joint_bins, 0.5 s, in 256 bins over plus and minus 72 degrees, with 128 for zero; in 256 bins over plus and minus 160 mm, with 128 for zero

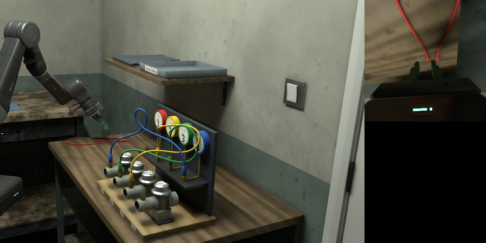R joints -73 42 91 -53 37 -84, 373 523 76, 56 17 -81, -31 95 -1, 30. Torso joints 432. Base. Camera 954 -1321 648, -12 96 -27, 99 13 5

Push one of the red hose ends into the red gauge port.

128 131 128 124 126 132 70 128 128 128 128
